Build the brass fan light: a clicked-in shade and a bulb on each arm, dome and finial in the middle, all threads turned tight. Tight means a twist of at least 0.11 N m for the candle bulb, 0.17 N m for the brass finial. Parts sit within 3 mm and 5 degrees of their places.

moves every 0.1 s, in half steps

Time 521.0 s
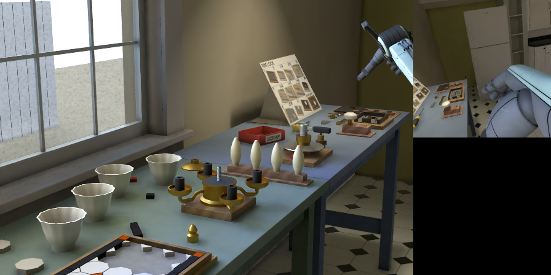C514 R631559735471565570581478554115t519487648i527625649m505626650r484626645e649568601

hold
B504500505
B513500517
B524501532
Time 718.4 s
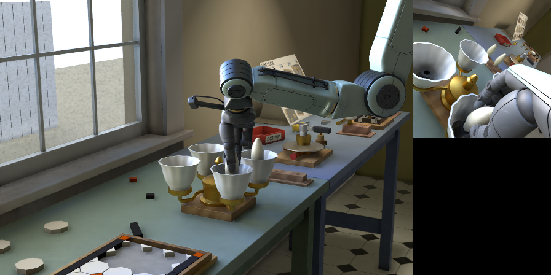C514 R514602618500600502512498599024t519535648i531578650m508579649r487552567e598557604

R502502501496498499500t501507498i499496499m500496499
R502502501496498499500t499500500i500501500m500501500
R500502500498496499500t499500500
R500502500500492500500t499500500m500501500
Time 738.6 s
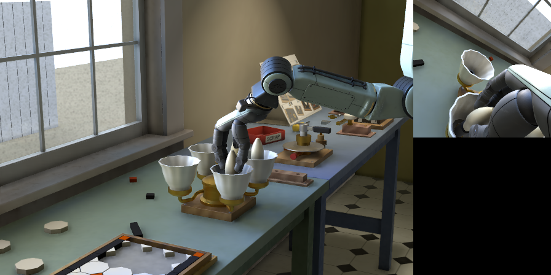C514 R515603618500600500439499580024t520535648i531578649m508578650r487551567e621560609

R500500500498580499500
R500500500498586499500
R500500500499590497500t501523493m499487495
R500500500501566498500
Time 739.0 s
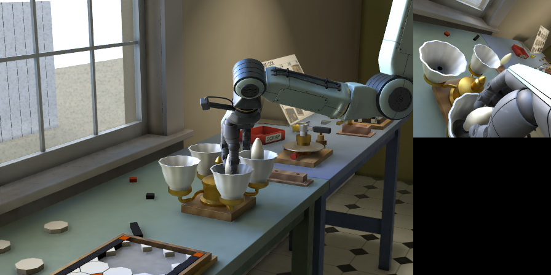C514 R514603618500600500500500600024t520535648i531578650m508578650r487551567e603558605

R500500500501528498500t500521493i499489497m499488495
hold
Rt501516495i499492498m500490496
Rt500512497i499495499m500493498
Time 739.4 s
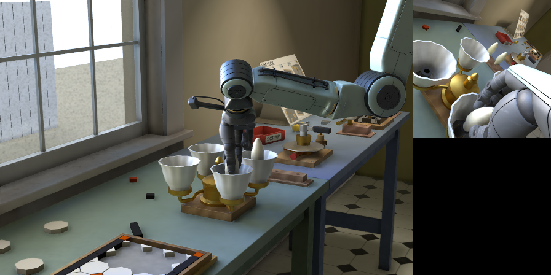C514 R514603618500600501512499599024t519534648i531578650m508578650r487551567e598557604

Rt500506499i499498499m500497499
R502500501500498500500t500501500i500499500m499500500
R502500501500496500500t500500499i500501500m500501500
Rt500500499
R500500500500494500500t499500500i500501500m500501500
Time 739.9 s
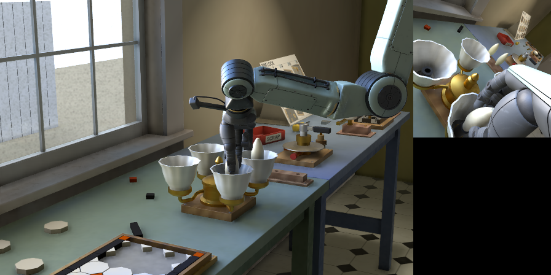C514 R515603618500600501510499599028t520532648i531580650m507579650r487551567e599557604

R500500500500488500500t500499500i500502500m500502500
R500500500497464501500t500497500i500504500m500504500
R500500500497432501500t500497500i500503500
R504500501500418500500r500499503
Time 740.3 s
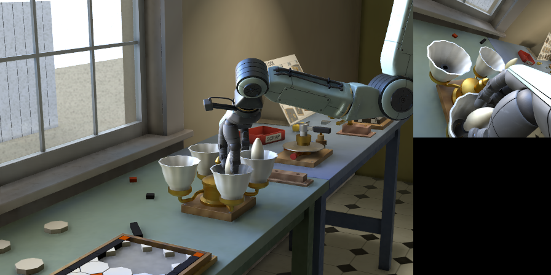C514 R514603618501600500474501597034t519530648i531583650m507583650r487551567e607559606

R504498501502416501500r500497507
R500498500501420503500m501501500r500497508
R500500500499428502500i499500500r500499507
R500500500499432502500r500500505
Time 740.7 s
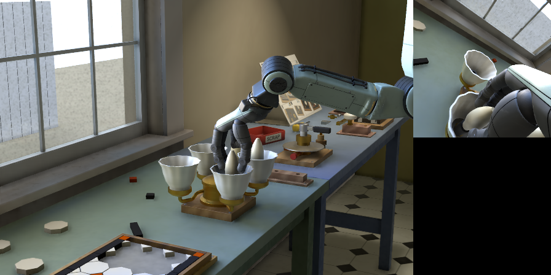C514 R515603619501600500426501567035t519529648i531583650m508584650r487548577e623560609

R500500500499436502500
R500498500499442502500r500500502
R500498500499444502500
R499500502499444502500
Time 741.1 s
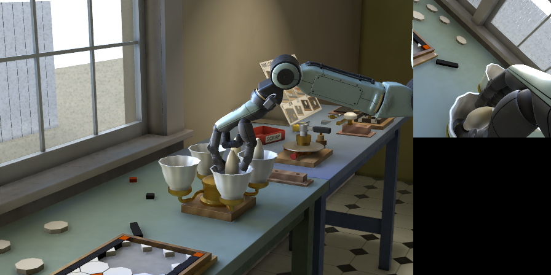C514 R515603619501600501404501528035t519529648i530583650m508584650r487548579e629560609

R499500502499446502500
R500500500499446502500
R500500500500444500500
R501500503500444500500
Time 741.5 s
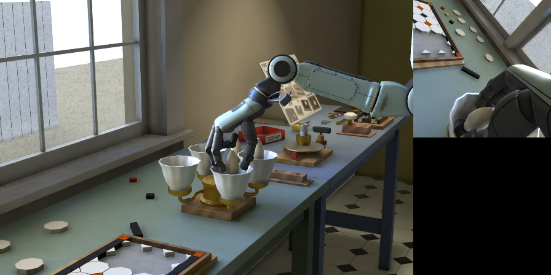C514 R515603619500600501401500486035t519529648i530583650m508584650r487548580e628560609

R499500502500442500500
R499500502498436499500
R499500502498432499500
R499500502500426500500
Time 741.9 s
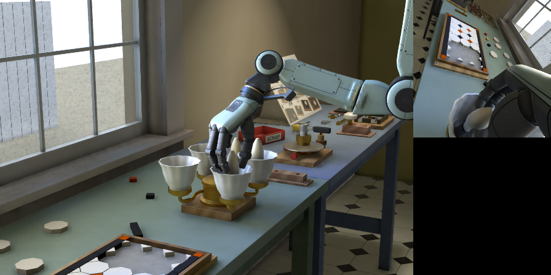C514 R515603619500600500420500441035t519529648i530583650m508584650r487548580e618560611

R499500502501420498500
R499500502499414497500
R499500502499410497500
R497500501499406497500
